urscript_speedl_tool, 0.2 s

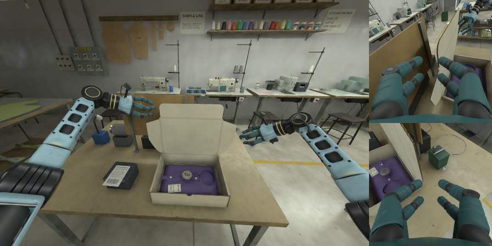R 309 361 514, -62 63 47, 61 1 80, 27, tips 19 -22 131, 19 22 131, -19 22 131, -19 -22 131. L -163 218 546, 84 37 40, 35 18 -92, 27, tips 19 22 131, 19 -22 131, -19 -21 131, -19 22 131. Base. Camera 581, 0 48 88, 100 0 0

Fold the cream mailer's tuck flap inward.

speedl(in_tool([0.003, 0.001, 0.001, 0.00, 0.00, 0.00]), a=5) # right
rq_move(192) # right
set_thumb([0.000, 0.000, 0.000]) # right
set_index([0.000, 0.000, 0.000]) # right
set_middle([0.000, 0.000, 0.000]) # right
set_ring([0.000, 0.000, 0.000]) # right
speedl(in_tool([0.000, 0.000, 0.000, 0.00, 0.00, 0.00]), a=5) # left
rq_move(191) # left
set_thumb([0.000, 0.000, 0.000]) # left
set_index([0.000, 0.000, 0.000]) # left
set_middle([0.000, 0.000, 0.000]) # left
set_ring([0.000, 0.000, 0.000]) # left
set_base([0.000, 0.000, 0.00])
